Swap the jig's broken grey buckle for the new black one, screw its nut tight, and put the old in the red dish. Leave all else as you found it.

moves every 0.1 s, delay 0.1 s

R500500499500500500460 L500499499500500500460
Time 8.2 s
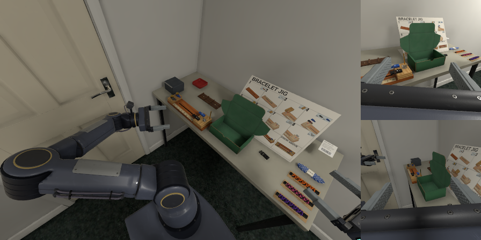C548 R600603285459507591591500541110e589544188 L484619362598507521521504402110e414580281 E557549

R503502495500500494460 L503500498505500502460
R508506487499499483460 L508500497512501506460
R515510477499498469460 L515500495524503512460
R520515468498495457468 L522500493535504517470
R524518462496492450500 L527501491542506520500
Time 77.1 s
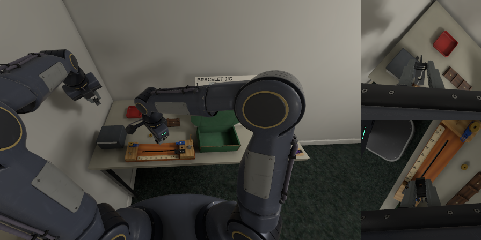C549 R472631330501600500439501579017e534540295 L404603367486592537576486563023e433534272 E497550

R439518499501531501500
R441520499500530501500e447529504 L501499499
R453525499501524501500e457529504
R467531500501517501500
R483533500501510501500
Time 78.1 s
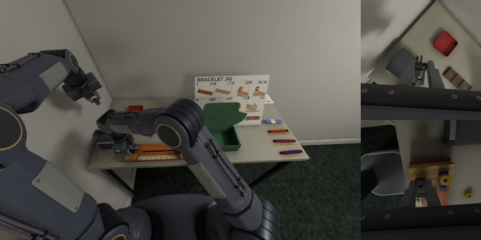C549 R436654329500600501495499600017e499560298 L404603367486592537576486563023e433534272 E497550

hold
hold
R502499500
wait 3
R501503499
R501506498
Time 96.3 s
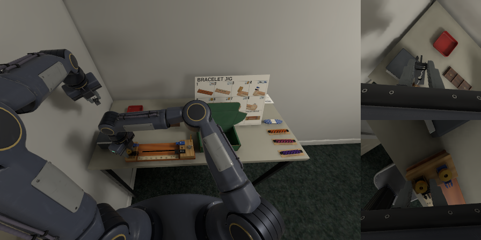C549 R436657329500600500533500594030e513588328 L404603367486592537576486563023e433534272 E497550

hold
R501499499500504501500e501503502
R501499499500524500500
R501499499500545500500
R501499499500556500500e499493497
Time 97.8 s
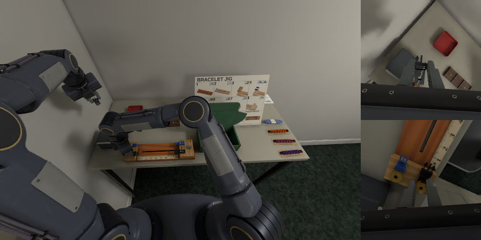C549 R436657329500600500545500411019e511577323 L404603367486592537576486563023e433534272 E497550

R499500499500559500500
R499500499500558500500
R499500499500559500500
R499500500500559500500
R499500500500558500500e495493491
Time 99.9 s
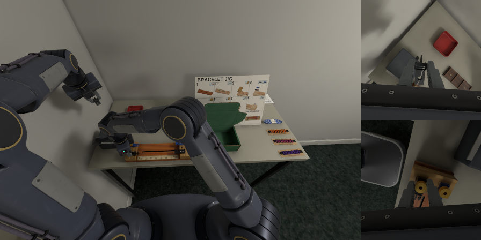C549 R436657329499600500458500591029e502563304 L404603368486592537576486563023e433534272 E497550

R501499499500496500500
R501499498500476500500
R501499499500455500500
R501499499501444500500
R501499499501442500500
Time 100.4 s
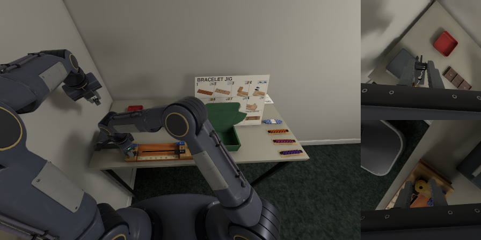C549 R436657329500600500424500565032e503564306 L404603367486592537576486563023e433534272 E497550

R501499499500441500500e508510516
R501499499499441500500
R501499500500441500500
R501499499500441500500
R501500499500441500500
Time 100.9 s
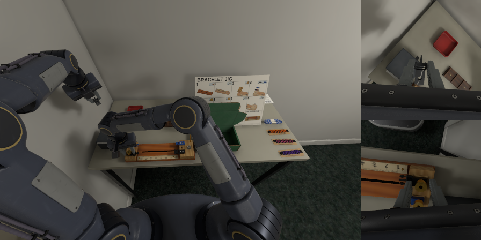C549 R436657329500600500407500464032e507568313 L404603367486592537576486563023e433534272 E497550

R501499499500443501500e507512513
R501499499500442501500
R501499499500442500500
R500499499500441500500
R501499499500441500500
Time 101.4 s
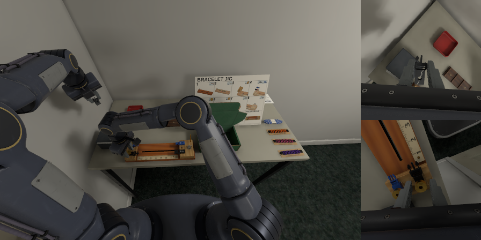C549 R436657329500600500484500401032e510573319 L404603367486592537576486563023e433534272 E497550

R501499499500441500500e504513510
R501500499500442500500
R501500500500442501500
R501499499501442501500
R501499499501441501500e503512508
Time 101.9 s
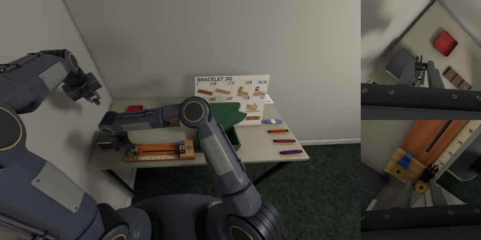C549 R436657329500600499578500437032e512579323 L404603367486592537576486563023e433534272 E497550

R501499499500441500500
R501500500500442500500
R500499499500442500500
R501499499500442500500e501511505
R501499499500441501500
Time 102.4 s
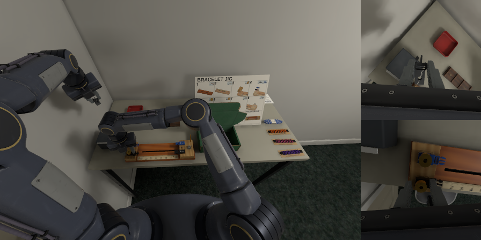C549 R436657329500600500592500538032e513584326 L404603367486592537576486563023e433534272 E497550

R502499499500442501500
R501499499501446500500e501509504
R501499499501466500500
hold
R501499499
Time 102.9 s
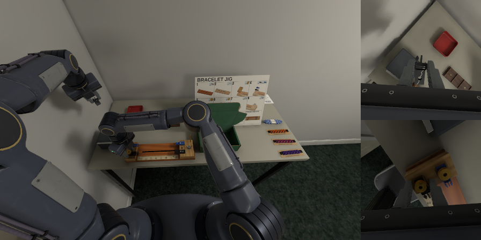C549 R436657329500600500534500594032e514589329 L404603367486592537576486563023e433534272 E497550

R501499499500500500500
hold
hold
R500499499500500500468
hold
R501500499
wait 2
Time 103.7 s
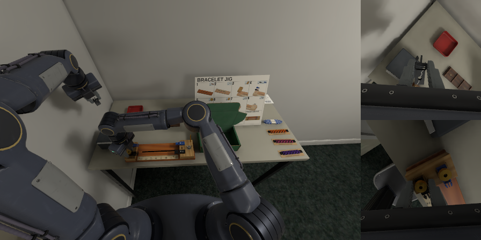C549 R436657329500600500534500594021e513589329 L404603367486592537576486563023e433534272 E497550

hold
R501499499500504501500
R501499499500523501500
R501499499500545500500
R501499499500556500500e498493496
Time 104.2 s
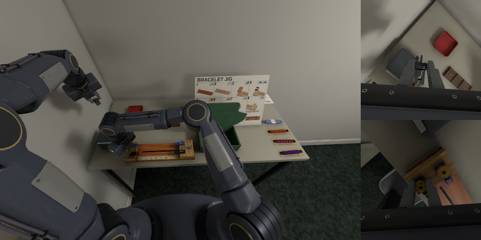C549 R436657329500600500553500585019e514588328 L404603367486592537576486563023e433534272 E497550

R501499499500559500500
R501499499500558500500
R501499499500558500500e498492496
R501499499500558500500
R501499499500559500500
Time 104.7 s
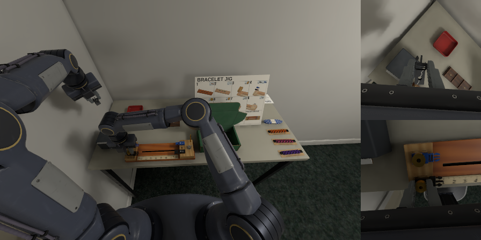C549 R436657329500600500600500496019e513583326 L404603367486592537576486563023e433534272 E497550

R501499499500558500500
R500499499500558500500e497492494
R500499499500559500500
R500499499500560500500
R500499499500559500500
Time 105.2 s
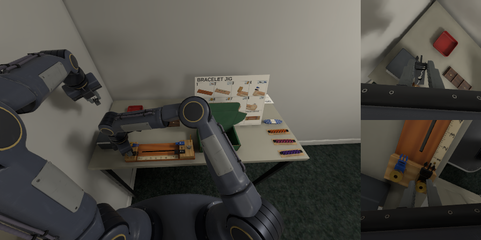C549 R436657329500600500545500411019e511578323 L404603367486592537576486563023e433534272 E497550

R500499499500559500500e496492493
R500499499500558500500
R500499499500558500500
R500500499500558500500
R500500500500559500500
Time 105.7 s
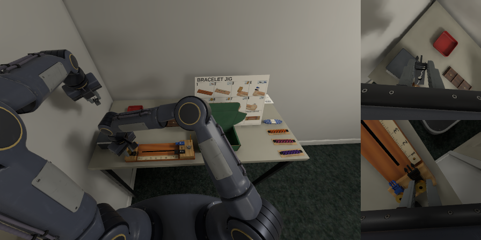C549 R436657329500600500445500417019e509572318 L404603367486592537576486563023e433534272 E497550

R500500500500559500500e495493491
R500500500500559500500
R500500500500559500500
R500500500500559500500
R501500500501559500500
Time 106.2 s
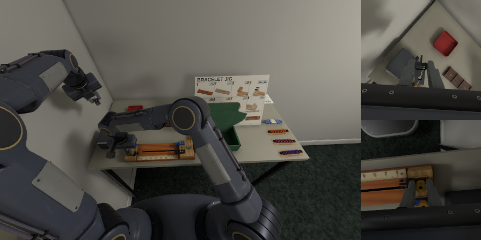C549 R436657329500600500400500507019e506568312 L404603368486592537576486563023e433534272 E497550

R501500500501559500500e493494488
R501500500500559500500
R501500500500554500500
R501500500500536500500
hold
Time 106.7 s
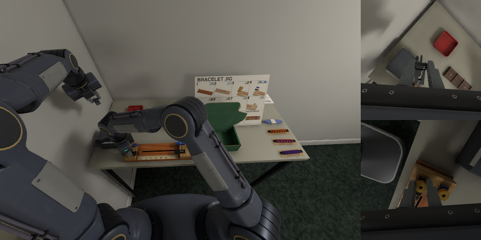C549 R436657329499600500453500588019e502564306 L404603368486592537576486563023e433534272 E497550

hold
hold
R501500499500500499513
hold
hold
hold
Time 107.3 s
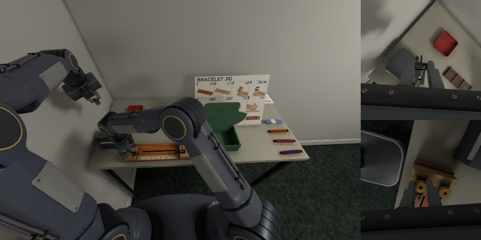C549 R436657329500600500458500591019e501563304 L404603368486592537576486563023e433534272 E497550

hold
hold
R501499499500487501500
R501499499500465501500
R502499500501448500500
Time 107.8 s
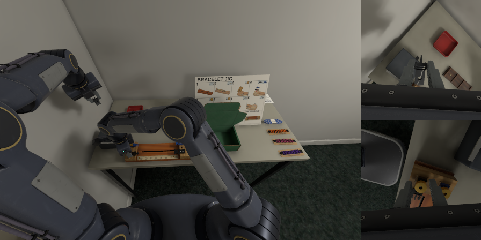C549 R436657329500600500452500587032e502563305 L404603367486592537576486563023e433534272 E497550

R501499499501443500500e508508515
R501499499500442500500
R501499499500442500500
R501499499500442500500
R501499499500443500500
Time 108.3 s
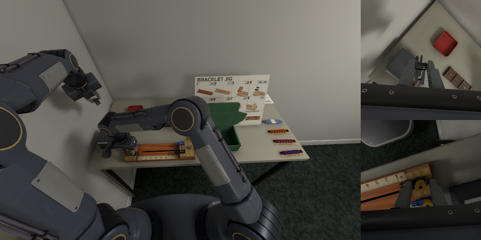C549 R436657329500600500400500506032e506567312 L404603367486592537576486563023e433534272 E497550

R501499500500442500500
R501499499500442500500e506513514
R501499499500442500500
R501499499500442500500
R501499499500441500500
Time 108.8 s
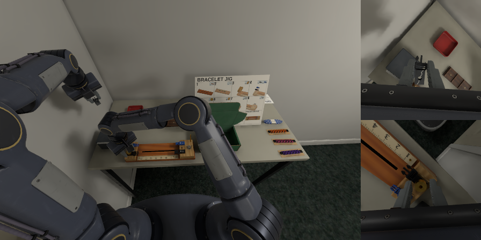C549 R436657329500600500445500417032e509572318 L404603367486592537576486563023e433534272 E497550

R501499499500442500500
R501499499500442501500e504512510
R501500499500441501500
R501500499500441500500
R501499499500442500500
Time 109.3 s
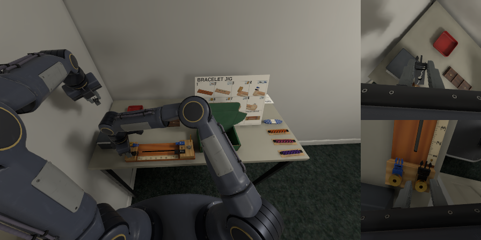C549 R436657329500600500546500411032e512578323 L404603367486592537576486563023e433534272 E497550

R501499499500441500500e503513508
R501499499500443501500
R501499499500442501500
R501499499501441501500
R501499500501442500500e501513506
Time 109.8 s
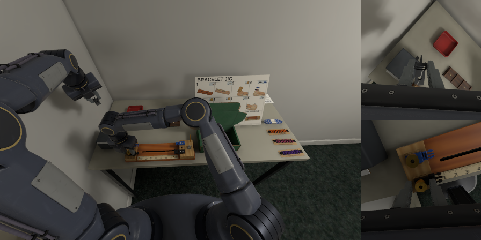C549 R436657329500600499600500496032e513583326 L404603367486592537576486563023e433534272 E497550

R501499499500442500500
R501500499500442500500
R501499499500442501500
R501499499500454500500
R501499499500477500500
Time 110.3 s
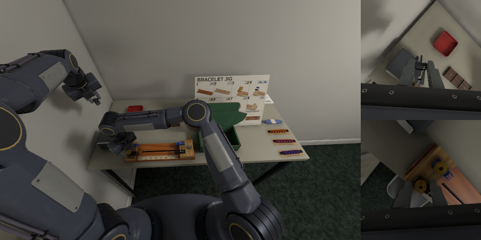C549 R436657329500600500552500585032e514588328 L404603367486592537576486563023e433534272 E497550

hold
hold
R501499499500500500468
hold
hold
hold
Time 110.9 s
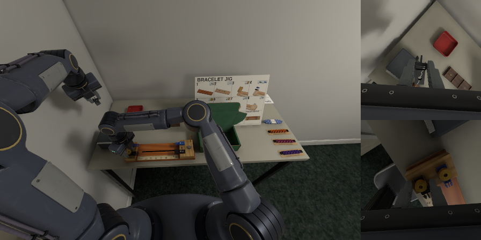C549 R436657329500600499533500594025e513588328 L404603367486592537576486563023e433534272 E497550

hold
hold
R501499499500504501500
R501500499500524500500e500500500
R501500499500545500500
